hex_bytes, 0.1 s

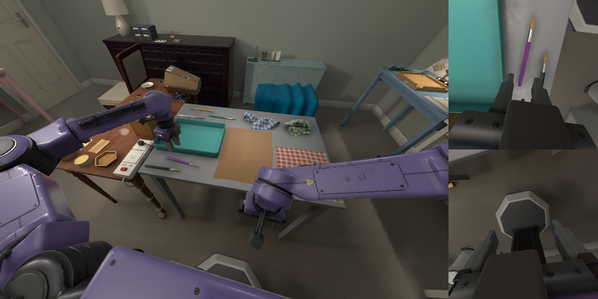R 101 484 144, 0 100 0, 97 0 -23, 94. L -218 478 443, 0 100 0, -32 0 -95, 33. Base. Camera 590, 0 75 66, 100 0 0

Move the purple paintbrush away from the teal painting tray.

8008008008008008000008108078B3800800800A61800800800
